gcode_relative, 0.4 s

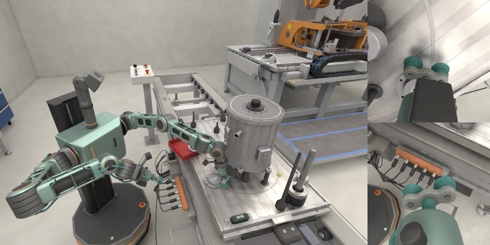R 529 -47 115, 26 64 -72, 96 -13 23, 40. L 802 172 36, 35 -3 -94, -12 -99 -1, 40. Camera 994 -561 830, -45 73 -51, 86 52 -1

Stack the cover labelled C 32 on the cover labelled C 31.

T1 G91 G1 X0.1 Y0.0 Z0.0
T2 G91 G1 X-2.2 Y-1.6 Z-32.7
